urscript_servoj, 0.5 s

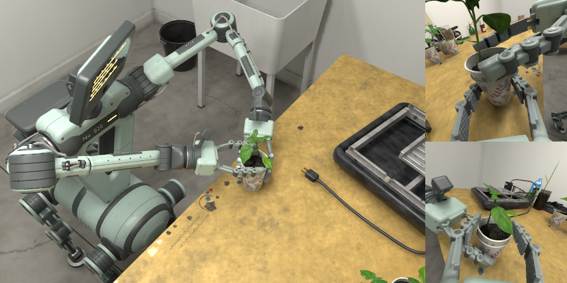R joints 136 15 -123 119 8 -40 -49, 561 168 113, 70 70 -17, 71 -71 0, 71. L joints -38 106 38 116 160 -28 114, 561 169 46, 47 -81 -34, -87 -50 0, 61. Torso joints 231. Camera 945 -476 1002, -43 52 -74, 78 63 -1
servoj([2.3691, 0.2617, -2.1521, 2.0835, 0.1419, -0.6918, -0.8582]) # right
rq_move(100) # right
servoj([-0.6630, 1.8583, 0.6552, 2.0185, 2.7986, -0.4800, 1.9983]) # left
rq_move(120) # left
set_torso([0.231])

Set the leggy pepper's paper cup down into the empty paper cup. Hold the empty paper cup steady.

servoj([2.3383, 0.2582, -2.1572, 2.0900, 0.1188, -0.7120, -0.8569]) # right
rq_move(107) # right
servoj([-0.6633, 1.8588, 0.6564, 2.0179, 2.7995, -0.4807, 1.9979]) # left
rq_move(122) # left
